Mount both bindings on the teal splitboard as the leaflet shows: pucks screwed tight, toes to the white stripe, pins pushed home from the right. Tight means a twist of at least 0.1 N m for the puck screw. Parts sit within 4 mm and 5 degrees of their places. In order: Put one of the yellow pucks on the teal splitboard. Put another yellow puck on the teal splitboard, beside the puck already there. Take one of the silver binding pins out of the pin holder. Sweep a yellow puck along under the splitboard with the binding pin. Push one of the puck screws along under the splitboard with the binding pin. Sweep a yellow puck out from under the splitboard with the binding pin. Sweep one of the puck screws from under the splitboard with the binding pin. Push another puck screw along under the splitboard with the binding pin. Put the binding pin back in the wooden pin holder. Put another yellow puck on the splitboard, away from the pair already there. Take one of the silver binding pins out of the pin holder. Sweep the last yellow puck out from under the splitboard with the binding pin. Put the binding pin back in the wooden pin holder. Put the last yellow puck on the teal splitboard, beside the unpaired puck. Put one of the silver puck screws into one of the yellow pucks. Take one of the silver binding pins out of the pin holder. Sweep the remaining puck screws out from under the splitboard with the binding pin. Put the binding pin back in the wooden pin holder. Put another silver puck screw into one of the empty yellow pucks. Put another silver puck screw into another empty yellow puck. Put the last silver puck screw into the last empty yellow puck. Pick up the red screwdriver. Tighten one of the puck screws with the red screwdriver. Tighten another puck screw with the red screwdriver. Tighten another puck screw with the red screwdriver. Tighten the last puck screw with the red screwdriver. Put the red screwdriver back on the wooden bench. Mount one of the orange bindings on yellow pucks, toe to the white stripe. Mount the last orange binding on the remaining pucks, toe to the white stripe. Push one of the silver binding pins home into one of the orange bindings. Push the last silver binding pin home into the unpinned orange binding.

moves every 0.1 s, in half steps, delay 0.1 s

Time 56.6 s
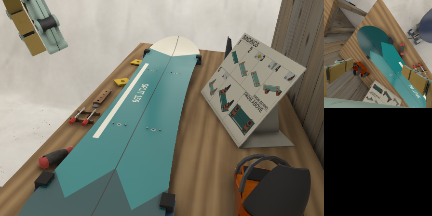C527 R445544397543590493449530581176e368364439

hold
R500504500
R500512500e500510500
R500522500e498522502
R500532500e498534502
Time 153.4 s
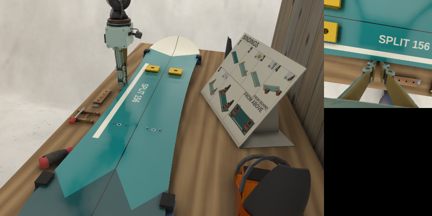C527 R465620544506600499485500401012e375456523

R497498477
R495500479
R495500481
R497500492
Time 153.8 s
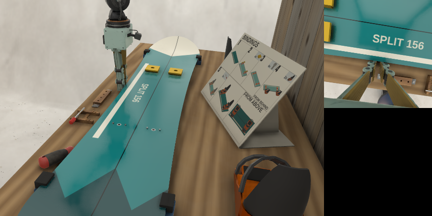C527 R464620539506600499485500401012e375455520

R497500506
R488500510499502504500
R479498507501500508500
R475494504502500510500
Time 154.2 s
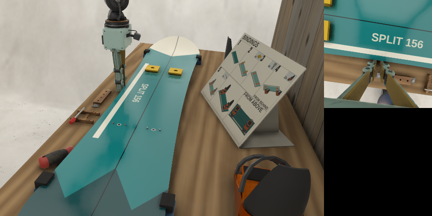C527 R462620539505600499484499401012e375455520

R473492504502500510500
R473496504
R473498504
R473500504
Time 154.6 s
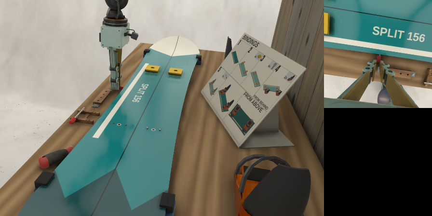C527 R457619540499600500484500401012e374454520

R473496504500500498500
R473496506501500496500
R473496506499500496500
R483500504
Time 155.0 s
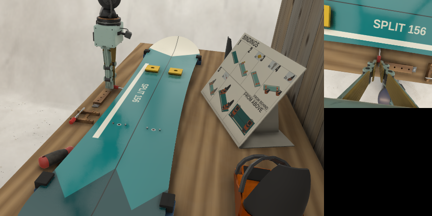C527 R451618541501600500484500401012e370450520

hold
R502498500500500500500
R502500500
hold
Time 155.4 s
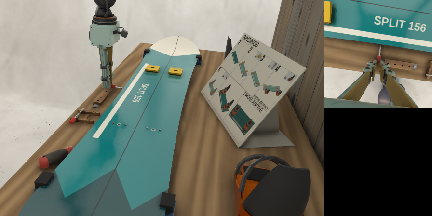C527 R449618542502600499484500401012e368448521

R498500500
R490498499
R482498495
R479498489
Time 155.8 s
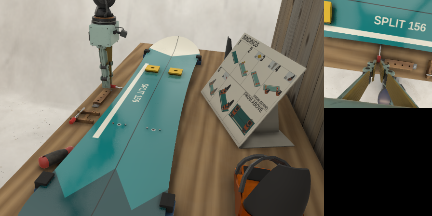C527 R448618542503600499484500401012e368448521

R480500483
R487500478
R492500475
R496500473500500502500
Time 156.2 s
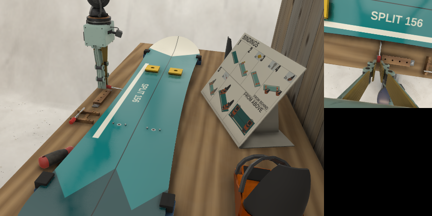C527 R444618538503600500484500401012e366446519

R496500473
R496500471
R496498473
R496500473
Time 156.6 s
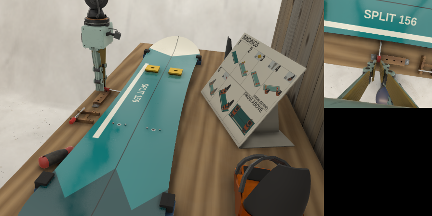C527 R444618532503600500484500401012e366445515

R494500473
R494500473
R496498473
R500500474
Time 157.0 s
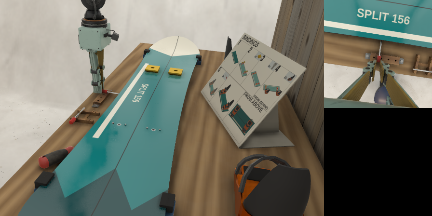C527 R442618527503600500484500401012e365444512

R504500476
R509502477498500500500
R515502478
R520502485
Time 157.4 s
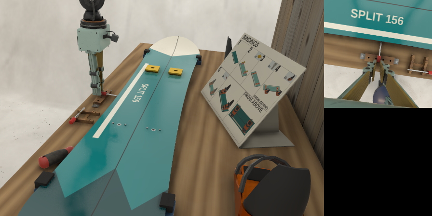C527 R443618521503600500484500401012e366444509

R525502494500500502500
R527500498501500506500
R527500496501500506500
R525502494
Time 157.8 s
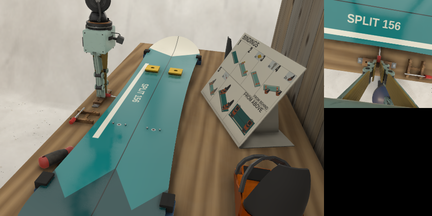C527 R448618519500600499484500401012e369447508

R527504496
R527504496
R525506496499500496500
R525508496499500492500
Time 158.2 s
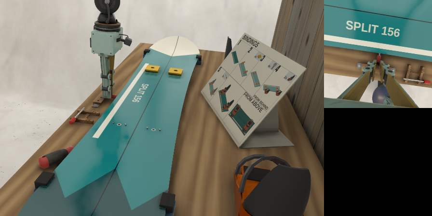C527 R454619518498600500484500401012e373450507

R525510496498500488500
R521508497
R518502499
R515500506
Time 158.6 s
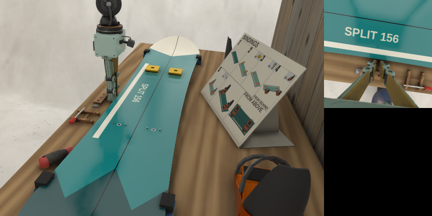C527 R459621517504600499484500401012e374451507

R508500515500500498500
R503500521
R503500521
R503500519500498500500
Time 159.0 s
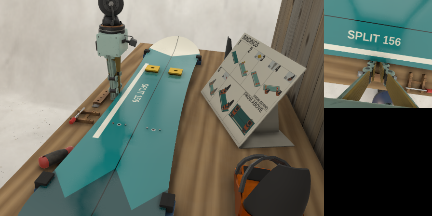C527 R461621520505600499484499401012e375452509

R501500518502496500500
R501500520502494500500
R503500521502494500500
R503500521500492500500
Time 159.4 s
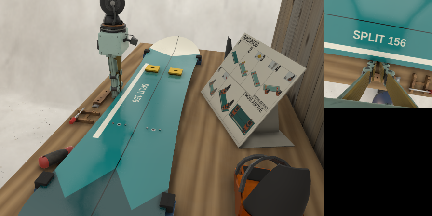C527 R461621524505600499487500401012e375453511

R503500521500492500500
R501500520500492500500
R501500518500492500500
R501500518502490500500
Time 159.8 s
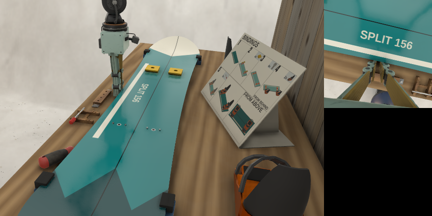C527 R462621528505600499492500400012e375454513

R501500518502490500500
R501500518500488500500
R501500518500488500500
R502500516500488500500
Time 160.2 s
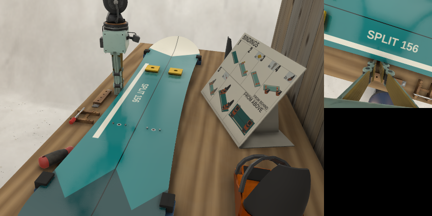C527 R462621533504600500501500400012e375454516

R502500514500490498500
R502498510500494498500
R501498504
hold
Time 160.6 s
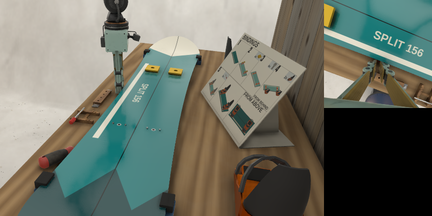C527 R462621535505600500507500400012e375454517

hold
R499500506500494500500
R500500512500488500500
R500500514500486500500
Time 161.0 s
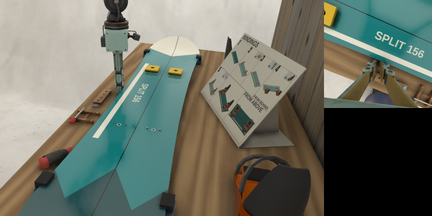C527 R462621536505600500510500401012e375454517

R502500514500486502500
R502498512500484502500
R502498512500484502500
R500496512500484502500
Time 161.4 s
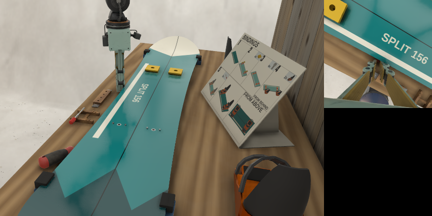C527 R463621539504600500522499402012e376455519

R500496512500484502500
R500496512500482502500
R502498510500482502500
R501500510500482502500
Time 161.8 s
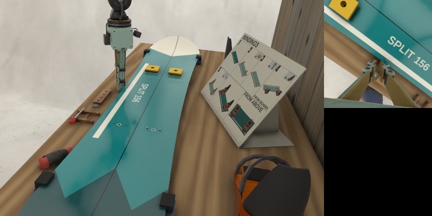C527 R463620542502600500534500406012e376456520

R501500510502482502500
R501500510502482500500
R501500510500480500500
R501500510500480500500
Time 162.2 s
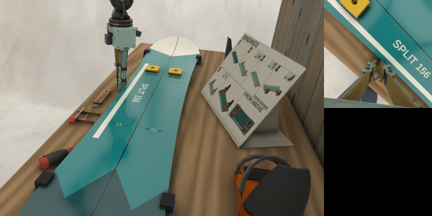C527 R463620544501600501546500411012e377457521

R501500510500480500500
R501500508500480500500
R501500508500478500500
R501500508500478500500
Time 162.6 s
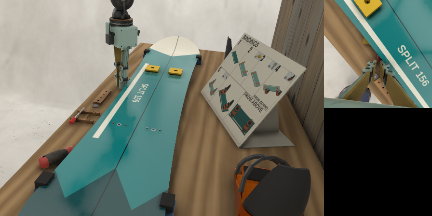C527 R463620546501600501561500421012e377457523

R501500508500478500500
R501498506498478502500
R501500506498476502500
R501500506500476500500
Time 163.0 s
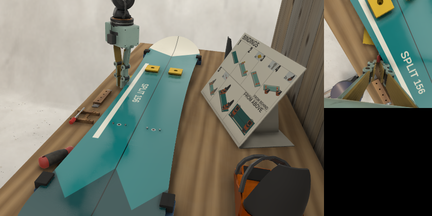C527 R463619547500600500572500431012e377458524

R503500508500478500500
R503498508500478500500
R501502508500478500500
R493500509502484498500
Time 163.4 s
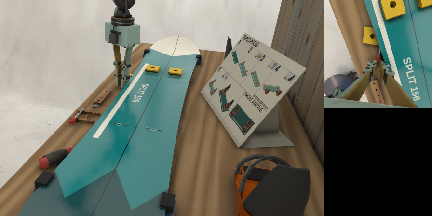C527 R463620549500600499583500444012e377458525

R482500512
R474502514
R474500514
R474498514
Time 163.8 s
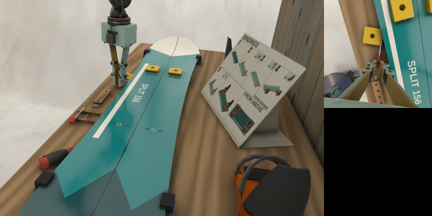C527 R459620551500600500586500448012e375456526

R476498511
R489498504500500502500
R500496498
R505486497
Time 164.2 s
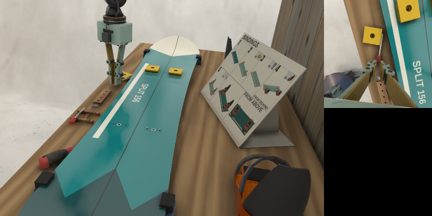C527 R456619553500600500586500448012e373454527

R503472496
R494454487
R482446471498500500500
R469454451
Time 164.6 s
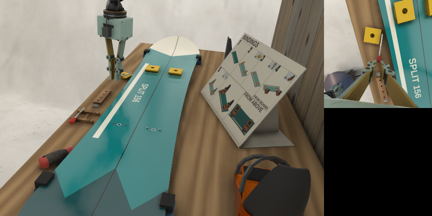C527 R455612551500600500586500448012e370452526

R461470438
R461486436
R466496444
R481502467
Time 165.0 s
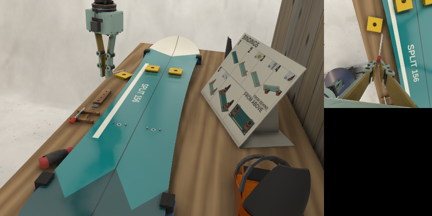C527 R447606538501600500586499448012e363443518

R494502489
hold
hold
hold
